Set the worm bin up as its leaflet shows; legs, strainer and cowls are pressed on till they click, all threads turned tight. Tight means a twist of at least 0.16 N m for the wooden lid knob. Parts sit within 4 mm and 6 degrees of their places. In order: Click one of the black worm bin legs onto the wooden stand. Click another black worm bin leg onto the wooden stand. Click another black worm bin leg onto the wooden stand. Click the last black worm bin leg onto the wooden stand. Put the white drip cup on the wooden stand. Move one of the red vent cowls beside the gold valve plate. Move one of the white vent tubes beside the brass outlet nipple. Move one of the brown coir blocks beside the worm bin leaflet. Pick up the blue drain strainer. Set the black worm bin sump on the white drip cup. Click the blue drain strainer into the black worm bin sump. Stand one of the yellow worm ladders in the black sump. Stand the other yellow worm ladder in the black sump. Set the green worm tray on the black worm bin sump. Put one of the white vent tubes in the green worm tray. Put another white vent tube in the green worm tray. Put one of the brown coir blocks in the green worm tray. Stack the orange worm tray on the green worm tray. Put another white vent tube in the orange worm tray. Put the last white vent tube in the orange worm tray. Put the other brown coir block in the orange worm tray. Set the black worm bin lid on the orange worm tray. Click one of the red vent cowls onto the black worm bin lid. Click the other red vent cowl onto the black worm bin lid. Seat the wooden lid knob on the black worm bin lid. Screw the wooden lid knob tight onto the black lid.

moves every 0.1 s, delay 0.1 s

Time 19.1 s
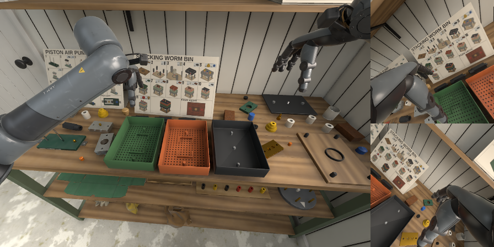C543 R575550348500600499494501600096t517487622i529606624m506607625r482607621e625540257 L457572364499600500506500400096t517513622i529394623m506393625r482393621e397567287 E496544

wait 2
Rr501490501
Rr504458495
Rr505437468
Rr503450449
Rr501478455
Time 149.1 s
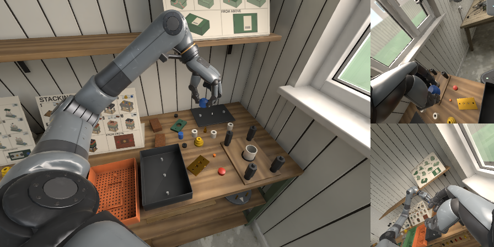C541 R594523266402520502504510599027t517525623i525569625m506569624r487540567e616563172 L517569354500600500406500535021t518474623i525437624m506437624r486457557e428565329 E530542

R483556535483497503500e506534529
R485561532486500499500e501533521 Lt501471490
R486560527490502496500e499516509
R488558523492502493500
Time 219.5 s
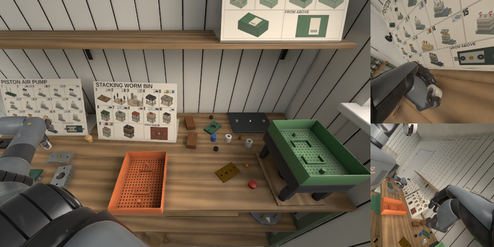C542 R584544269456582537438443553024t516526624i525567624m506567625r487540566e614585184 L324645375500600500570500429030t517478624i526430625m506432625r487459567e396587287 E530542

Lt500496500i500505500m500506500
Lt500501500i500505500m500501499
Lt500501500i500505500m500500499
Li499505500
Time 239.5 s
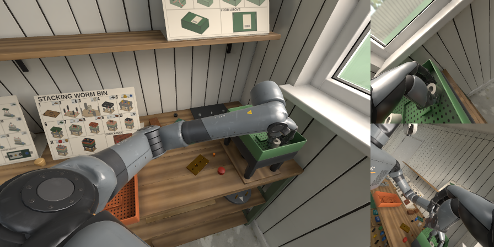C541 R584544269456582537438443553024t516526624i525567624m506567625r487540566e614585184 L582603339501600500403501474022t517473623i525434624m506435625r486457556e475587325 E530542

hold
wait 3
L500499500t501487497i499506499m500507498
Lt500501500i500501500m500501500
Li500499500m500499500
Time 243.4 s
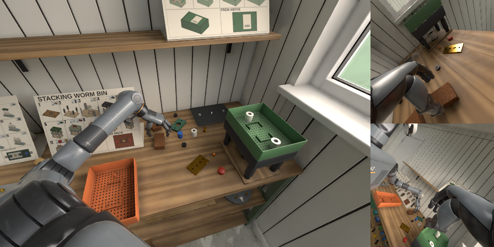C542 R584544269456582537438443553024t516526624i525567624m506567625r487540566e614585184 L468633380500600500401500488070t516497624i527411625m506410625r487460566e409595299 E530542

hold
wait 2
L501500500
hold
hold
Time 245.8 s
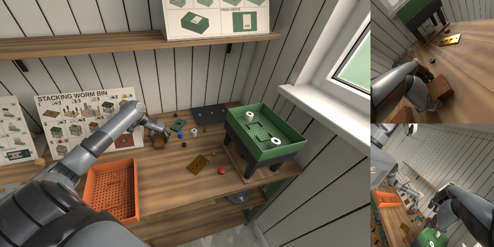C542 R584544269456582537438443553024t516526624i525567624m506567625r487540566e614585184 L467646380500600499401500489046t516486624i526424624m506424624r487460561e412598299 E530542

L515462483500499500500
L523458473r500499498
L530459467500498500500
L534463464
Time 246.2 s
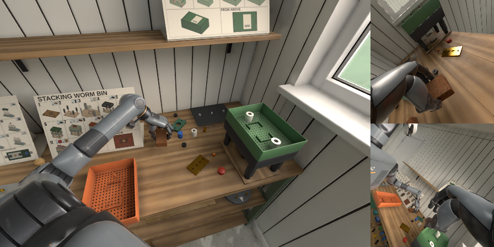C542 R584544269456582537438443553024t516526624i525567624m506567625r487540566e614585184 L475630372500600500401500488046t516486624i526424624m506424624r487459558e408596296 E530542

L536466464500499500500r500499498
L537467466499498500500
L539468467499498500500
L541468469
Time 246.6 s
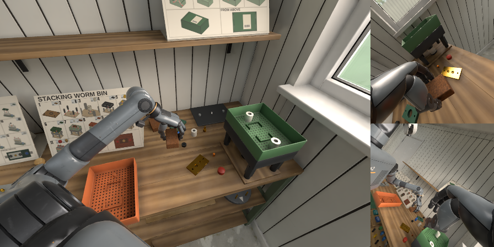C542 R584544269456582537438443553024t516526624i525567624m506567625r487540566e614585184 L491615356500600500401500485046t516486624i526424624m506424624r487458557e408595297 E530542

L543469473500498500500
L547469475
L550471480500498499500
L553472485500498499500e539495536
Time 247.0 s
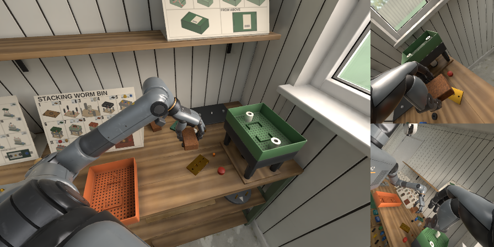C541 R584544269456582537438443553024t516526624i525567624m506567625r487540566e614585184 L511602345500600500402500482046t516486624i526424624m506424624r487458556e417592310 E530542

L554475493500498499500e547494535
L557476499500498499500
L558479505500498499500
L558483510500498500500
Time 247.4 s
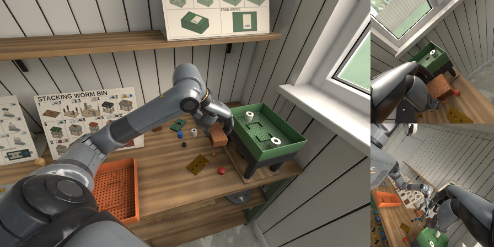C542 R584544269456582537437443553024t516526624i525567624m506567625r487540566e614585184 L538590343500600500402500478046t516486624i526424624m506424624r487458556e439588324 E530542

L557487515500498499500
L557490520500498499500
L556494523501498499500
L554499524501498499500
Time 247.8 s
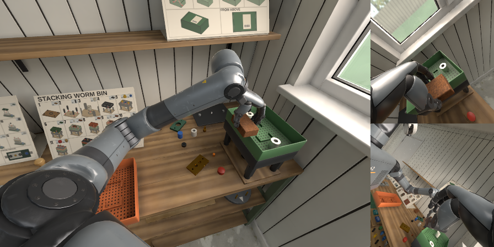C542 R584544269456582537438443553024t516526624i525567624m506567625r487540566e614585184 L559586349499600499403499476046t516486624i526424624m506424624r487458556e462580330 E530542

L542514520
L530527515501499499500
L516531510
L505526505
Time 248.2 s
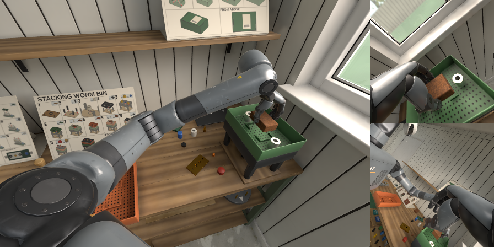C542 R584544269456582537438443553024t516526624i525567624m506567625r487540566e614585184 L577594357499600500403499474046t516486624i526424624m506424624r487458556e473579329 E530542

L499516502t505467492r500499500
hold
hold
hold
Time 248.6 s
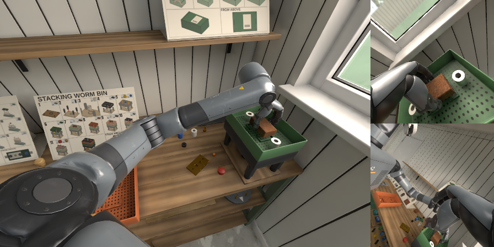C542 R584544269456582537438443553024t516526624i525567624m506567625r487540566e614585184 L577598358500600500404500474046t517486624i526424624m506424624r486457556e473581328 E530542

L500501500
L500503501500500499500
L500504501
L499505501500500498500
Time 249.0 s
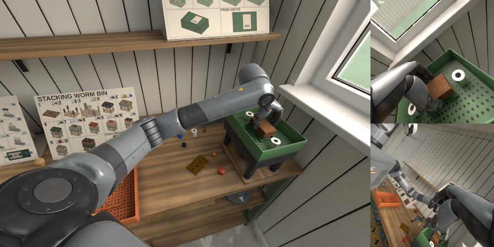C542 R584544269456582537438443553024t516526624i525567624m506567625r487540566e614585184 L577599358501600500404501474046t518486624i526424624m506424624r486457556e473582328 E530542

L499505501
L499505501t502467492
L500505501
L500506500
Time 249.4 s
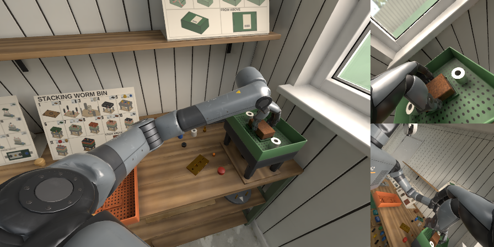C542 R584544269456582537438443553024t516526624i525567624m506567625r487540566e614585184 L577602358502600500404502474046t517486624i526424624m506424624r486457556e472583328 E530542

L500506500
L500505499
L500505500
L500505500
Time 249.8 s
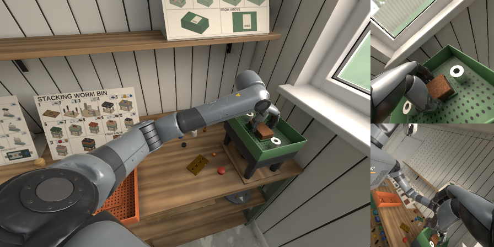C542 R584544269456582537438443553024t516526624i525567624m506567625r487540566e614585184 L577604358502600500404502474046t517486624i526424624m506424624r486457556e471584327 E530542

L500500500
hold
hold
hold
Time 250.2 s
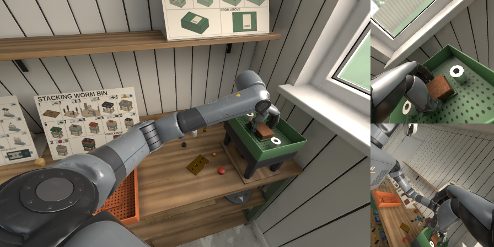C542 R584544269456582537438443553024t516526624i525567624m506567625r487540566e614585184 L577604358502600500404502474046t516486624i526424624m506424624r486457556e472584327 E530542

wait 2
Lt503469493i499516497m500515496
Lt501485498i499508499m500508498
L500499500t500501500i500499500m500501500
Lm500499500
Lt500501500i500498500m500498500
Lt500501500i500498500m500498500
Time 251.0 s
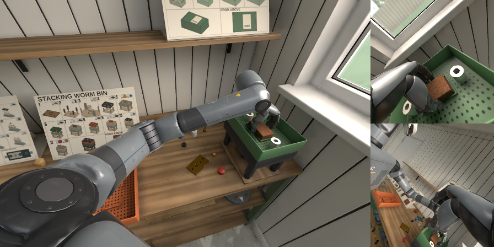C542 R584544269456582537438443553024t516526624i525567624m506567625r487540566e614585184 L577604358502600500404502474050t516489624i526423625m506423625r486457556e472584327 E530542

L499497500t500502500i500497500m500497500
L499485500t501507500i501492500m500492500r500502504
L497471500i501491500m500491500r500503506
L486460502500501499500t500504500r500502507
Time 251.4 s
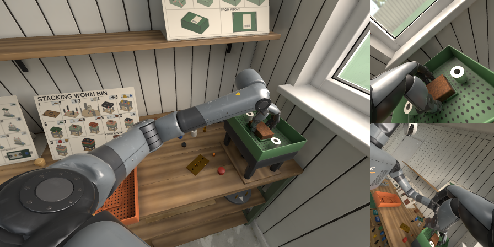C542 R584544269456582537438443553024t516526624i525567624m506567625r487540566e614585184 L577599358502600500404502474060t517493624i527417625m506416625r487459559e472582328 E530542

L471457505500501498500t500501500r500500506
L453472509500500497500t500499500r500500504
L440491511500500497500
L434503511500500497500r500500501
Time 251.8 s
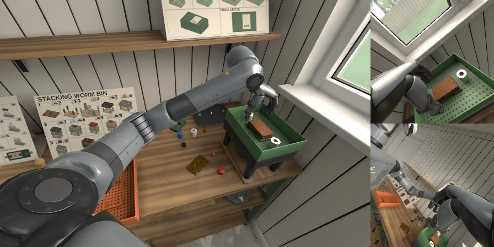C541 R584544269456582537438442553024t516526624i525567624m506567625r487540566e614585184 L562585361506600501404506474067t517495624i527412625m506412625r487460566e458581330 E530542

L434506509500500497500
L435507506500500497500
L436508503501500496500
L435510500501500496500
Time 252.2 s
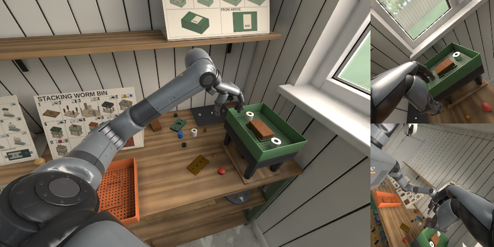C542 R584544269456582537438443553024t516526624i525567624m506567625r487540566e614585184 L535587364512599503404512474066t517495624i527412625m506412625r487460566e433587322 E530542

L434511497500500497500
L436512494500500497500
L437513491500500497500e460514455
L437514486500500497500e466517450
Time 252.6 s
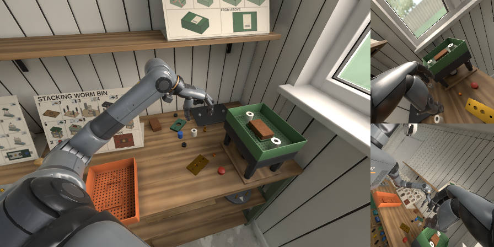C542 R584544269456582537438443553024t516526624i525567624m506567625r487540566e614585184 L507592363518598505405518475066t517495624i527412625m506412625r487460566e413593305 E530542

L439515483500500497500
L440516479500500497500
L441517476500500498500
L442517474500500498500
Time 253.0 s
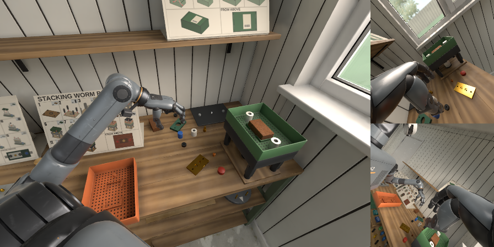C542 R584544269456582537438443553024t516526624i525567624m506567625r487540566e614585184 L482598355523597506406524475066t517495624i527412625m506412625r487460566e402600281 E530542

L443518471500500497500
L444518469500500497500
L446519467500500498500
L448519465500501498500
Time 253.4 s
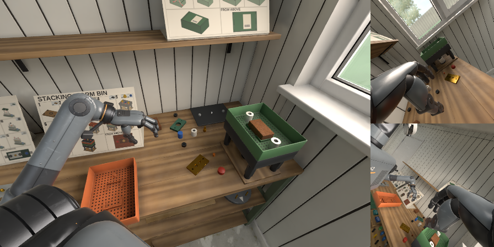C542 R584544269456582537438443553024t516526624i525567624m506567625r487540566e614585184 L458605343528596507408529475066t517495624i527412625m506412625r487460566e402604256 E530542

L449520464500501497500
L449520463500500497500
L450520463500500498500
L451521462500500498500
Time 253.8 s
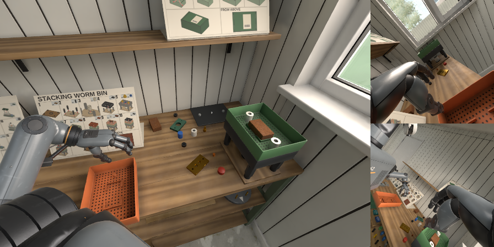C542 R584544269456582537438443553024t516526624i525567624m506567625r487540566e614585184 L436613327532594509409533476066t517495624i527412625m506412625r487460566e406604236 E530542

L452522461500500497500
L457522464
L462522469499500498500
L472520477499500498500
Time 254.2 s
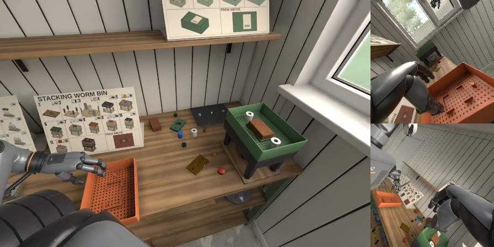C541 R584544269456582537438443553024t516526624i525567624m506567625r487540566e614585184 L417622312535593510410536476066t517495624i527412625m506412625r487460566e410602225 E530542

L481517484
L490510491
hold
hold
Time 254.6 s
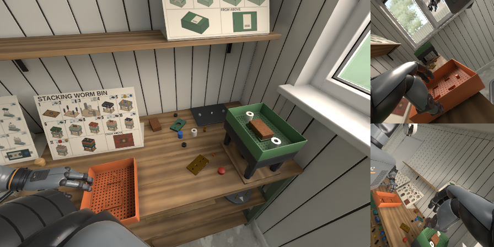C542 R584544269456582537438443553024t516526624i525567624m506567625r487540566e614585184 L410627306537593509411538476066t517495624i527412625m506412625r487460566e411601223 E530542

L500500500
L500502500t500498500i500503500m500503500
L499514500501500500500t500496500i499506500m500505500
L499526501501500501500t500496500m500505500
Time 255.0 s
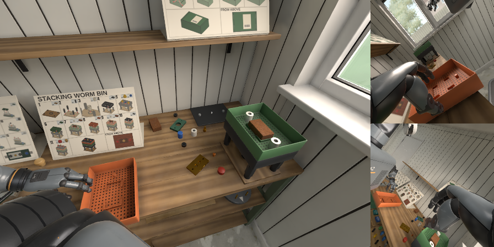C541 R584544269456582537438443553024t516526624i525567624m506567625r487540566e614585184 L409630306536593509410538476062t517493624i527415625m506415625r487460566e412602223 E530542

L500527501t500496500i499505500m500505500
L500522500t500496500i500505500m500505500
L500515500t500496500i500505500m500505500
L500508500t500496500i500505500m500505500
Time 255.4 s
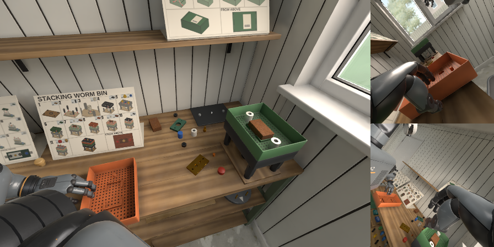C542 R584544269456582537438443553024t516526624i525567624m506567625r487540566e614585184 L409640306536593510410537476049t517488624i526422625m506422625r487460566e414604224 E530542

L500503500t500496500i500505500m500505500
Lt500496500i500505500m500505500
Lt500496500i500505500m500505500
Lt500495500i500505500m500505500
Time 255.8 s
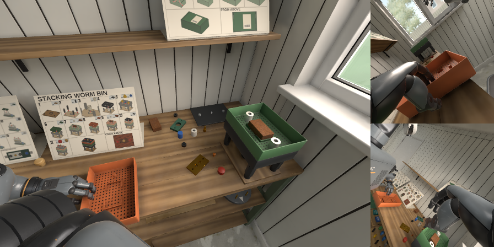C542 R584544269456582537438443553024t516526624i525567624m506567625r487540566e614585184 L409641306536593510410537476040t517484624i526428625m506427625r487460566e414604224 E530542

Lt500495500i500505500m500506500
Lt500495500i500505500m500506500
Lt500495500i500505500m500506500
Lt500495500i500505500m500506500
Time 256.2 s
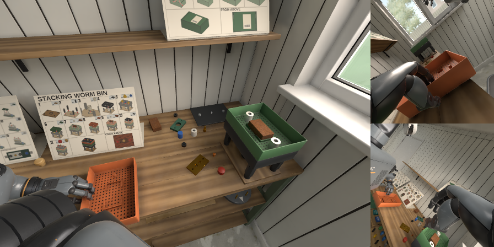C542 R584544269456582537438443553024t516526624i525567624m506567625r487540566e614585184 L409640306536593510410537476027t517478624i525434625m506434625r487460566e414604224 E530542

Lt500495500i500505500m500506500
Lt500494500i500505500m500506500
Lt500494500i500505500m500506500
Lt500494500i500505500m500506500
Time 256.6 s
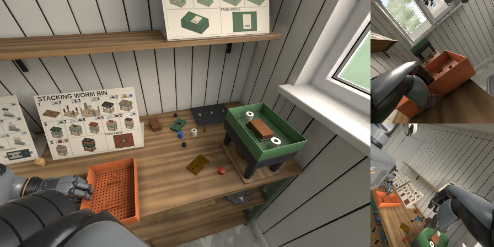C542 R584544269456582537438443553024t516526624i525567624m506567625r487540566e614585184 L409640306536593510410537476013t517471624i525440625m506442625r487460566e414604224 E530542

Lt500494500i500505500m500506500
Lt500494500i500505500m500503500
Lt500494500i499505500m500501499
Lt500494500i500504500
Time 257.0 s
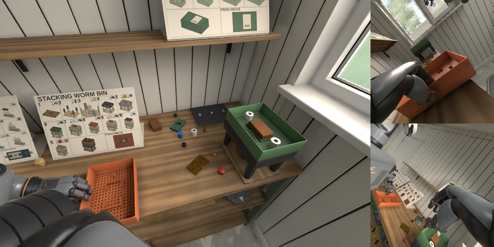C542 R584544269456582537438443553024t516526624i525567624m506567625r487540566e614585184 L409640306536593510410537476002t517464624i524445625m506446625r487460566e414604224 E530542

Lt500498499i500502499m500502499
Lt501488496i499507497m500508497r500500499
Lt502477490i499513494m500513494r500500497
Lt504469485i499516492m500516491
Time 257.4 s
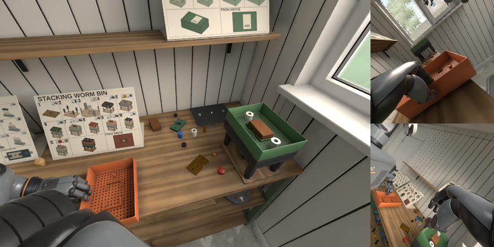C542 R584544269456582537438443553024t516526624i525567624m506567625r487540566e614585184 L409641306535593510410537476000t517462624i524447625m506447625r487460565e414604224 E530542

Lr500500497
Li499516493r500500497
hold
Lr500500497
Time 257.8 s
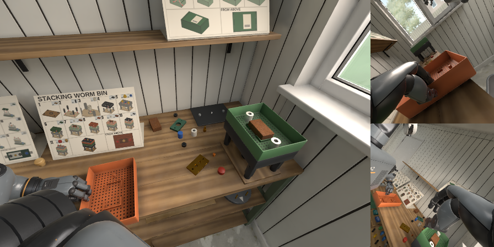C542 R584544269456582537438443553024t516526624i525567624m506567625r487540566e614585184 L409641306535593510410537476000t517461623i524447625m506447625r487460561e414604224 E530542

L500497500
L500487500r500499497
L502476502
L507464507
L513456512t505471486r500499499
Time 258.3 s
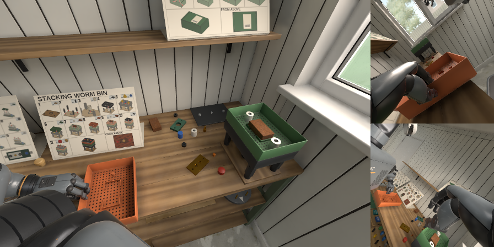C542 R584544269456582537438443553024t516526624i525567624m506567625r487540566e614585184 L411631308535593509410536476000t517461623i524447625m506447625r487459558e412602224 E530542

L521460520
L527467527
L531472530
L532475531
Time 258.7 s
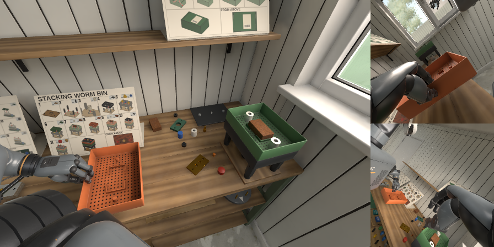C542 R584544269456582537438443553024t516526624i525567624m506567625r487540566e614585184 L422616318535593509410536476000t517461623i524447625m506447625r487458557e407602230 E530542

L533476531
L534476530
L535476530
L536477530
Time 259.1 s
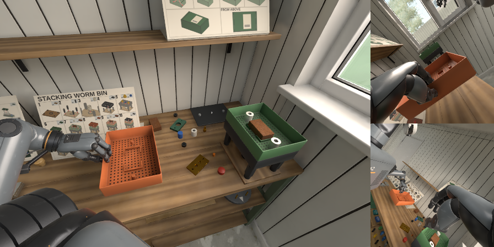C542 R584544269456582537438443553024t516526624i525567624m506567625r487540566e614585184 L435607330535593509410536476000t517461623i524447625m506447625r487458557e403603243 E530542

L536477529
L537478528
L538478527
L539478526
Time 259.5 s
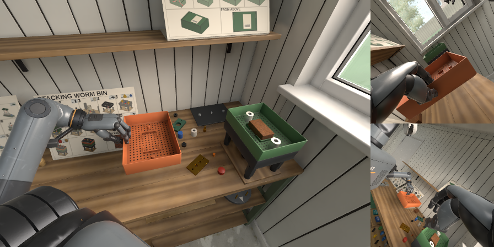C542 R584544269456582537438443553024t516526624i525567624m506567625r487540566e614585184 L451598342535593509410536476000t517461623i524447625m506447625r487458557e400602260 E530542

L540479524
L541480522
L543480520
L544481519
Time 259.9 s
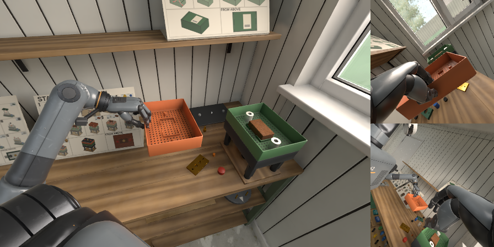C542 R584544269456582537438443553024t516526624i525567624m506567625r487540566e614585184 L469589352535593509410536476000t517461623i524447625m506447625r487458557e399598277 E530542

L546481516
L546482513
L547483510
L548484508
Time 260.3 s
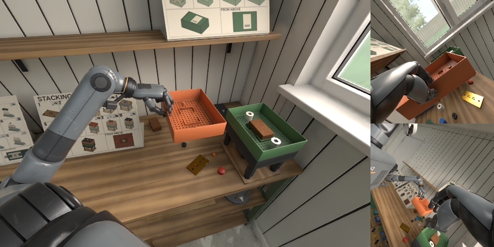C542 R584544269456582537438443553024t516526624i525567624m506567625r487540566e614585184 L489582358535593509410536476000t517461623i524447625m506447625r487458557e402591294 E530542

L550485505
L551487502
L551488499
L551489496
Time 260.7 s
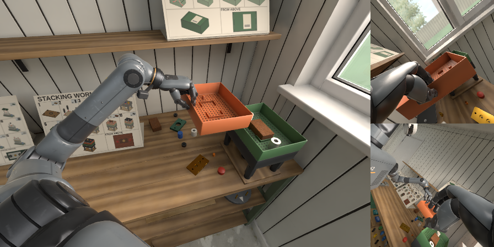C542 R584544269456582537438443553024t516526624i525567624m506567625r487540566e614585184 L510577360535593509410536476000t517461623i524447625m506447625r487458557e410584309 E530542

L551490494
L551491493501500498500
L552493491
L550495489
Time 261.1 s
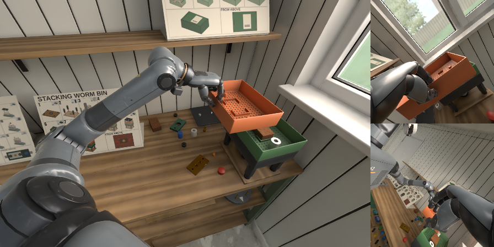C542 R584544269456582537438443553024t516526624i525567624m506567625r487540566e614585184 L532573358535593509410536476000t517461623i524447625m506447625r487458557e423580321 E530542

L546499489
L540504490
L530509493
L519510495
